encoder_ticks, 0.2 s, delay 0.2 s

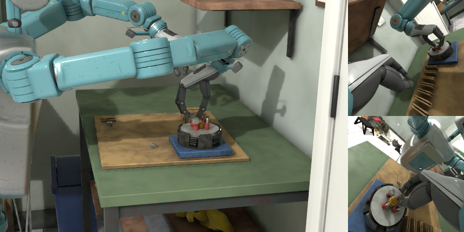R joints 122 33 -106 54 134 -115 -126, 556 -280 110, -1 0 -100, -89 46 1, 16, tips 15 31 124, 24 62 125, 6 62 126. L joints 132 17 -106 83 -74 33 -170, 624 -66 175, 14 -21 -97, -53 81 -26, 1, tips 16 -35 124, 16 -59 125, 7 -43 74. Torso joints 138. Base. Camera -154 -1614 561, 42 86 -29, 90 -44 1
3436,2426,839,2668,3573,735,613,16,15,31,124,24,62,125,6,62,126,3550,2238,840,2995,1210,2427,115,1,16,-35,124,16,-59,125,7,-43,74,138,0,0,2048

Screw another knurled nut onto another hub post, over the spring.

3430,2432,841,2682,3565,748,616,16,15,31,124,24,63,125,6,62,126,3550,2238,840,2995,1211,2427,115,1,16,-34,124,16,-59,125,7,-43,74,138,0,0,2048
